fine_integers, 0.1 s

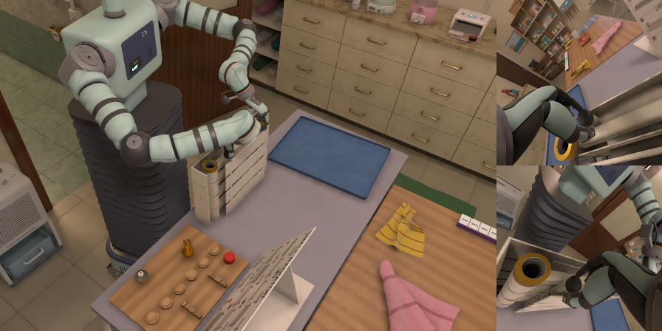R 450 -150 1100, 0 0 -100, -65 76 0, 22, tips 13 15 104, 13 63 106, 5 37 62. L 489 15 1099, -1 -1 -100, -100 -6 1, 21, tips 12 -16 104, 13 -63 106, 6 -36 62. Base. Camera 821 -1034 1968, -23 68 -69, 93 36 4
45018,-15031,109952,10966,-29418,-15,2248,1311,1488,10446,1266,6319,10571,526,3673,6231,48947,1473,109942,22825,-21406,46,2098,1238,-1594,10445,1296,-6293,10552,553,-3613,6239,0,0,0

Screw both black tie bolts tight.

45124,-15023,109989,15021,-27574,30,1376,1311,2338,10446,1265,5720,10571,512,3692,6194,49030,1473,109984,25720,-18029,15,1433,1338,-2094,10445,1296,-5793,10552,555,-3667,6174,-1,11,2
